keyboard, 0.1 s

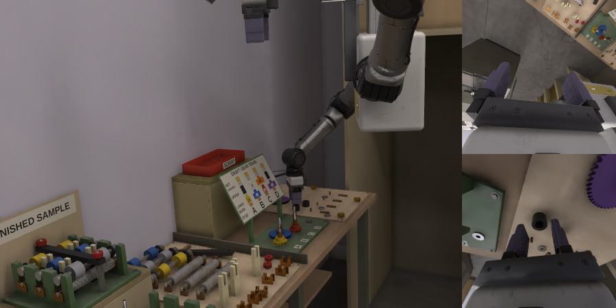R 216 706 2067, 0 100 0, -9 0 100, 42. L 59 27 1225, 0 100 0, 17 0 98, 94. Base. Camera 756, -2 23 97, 100 7 0

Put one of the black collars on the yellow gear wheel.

R> f7
